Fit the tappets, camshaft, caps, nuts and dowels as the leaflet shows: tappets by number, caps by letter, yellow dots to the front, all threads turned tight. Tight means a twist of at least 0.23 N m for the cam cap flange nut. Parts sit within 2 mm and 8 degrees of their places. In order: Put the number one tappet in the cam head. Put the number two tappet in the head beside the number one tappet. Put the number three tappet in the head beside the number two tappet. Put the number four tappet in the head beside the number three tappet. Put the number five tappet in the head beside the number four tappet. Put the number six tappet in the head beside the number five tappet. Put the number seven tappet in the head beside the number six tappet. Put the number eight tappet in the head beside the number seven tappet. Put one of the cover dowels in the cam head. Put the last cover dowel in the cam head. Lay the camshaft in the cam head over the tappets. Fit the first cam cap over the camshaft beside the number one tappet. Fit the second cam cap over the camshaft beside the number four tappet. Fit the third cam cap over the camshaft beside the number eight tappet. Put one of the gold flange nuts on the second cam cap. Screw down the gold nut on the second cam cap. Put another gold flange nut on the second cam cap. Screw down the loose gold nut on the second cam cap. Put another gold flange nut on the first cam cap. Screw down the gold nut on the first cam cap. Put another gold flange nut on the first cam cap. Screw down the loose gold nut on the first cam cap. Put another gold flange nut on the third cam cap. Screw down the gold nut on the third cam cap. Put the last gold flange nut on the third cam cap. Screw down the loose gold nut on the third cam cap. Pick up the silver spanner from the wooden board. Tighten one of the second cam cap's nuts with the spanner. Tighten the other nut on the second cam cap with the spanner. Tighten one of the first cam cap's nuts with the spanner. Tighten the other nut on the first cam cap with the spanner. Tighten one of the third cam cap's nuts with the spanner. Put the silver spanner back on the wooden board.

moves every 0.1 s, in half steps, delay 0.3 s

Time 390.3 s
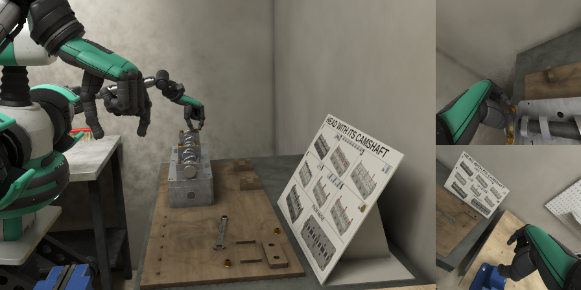C514 R463530397500600500600500507030t515516625i515578626m506544574r490540566l478539559e400543352 L476581626504600503427505432007t516468625i516438625m507455564r490458558l478459553e373548607

L499498498502422503500m499500502r500501504
L499498498502466503500m500500502r500501505l500500502
Lt499500500m500500502r500501503
Lm500500502r500500502l500500502
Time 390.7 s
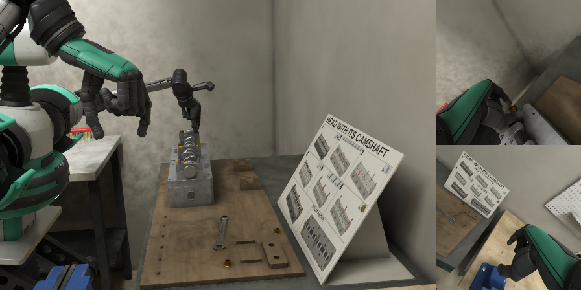C514 R464530397500600500600500507030t515516625i515578626m506544574r490540566l478539559e400543352 L476581626501600505498505400007t516469625i516438625m506456570r490459561l478460556e392549607

Lm500500502
Lm500500502
Lt500494500i500505500l501501502
L500502500
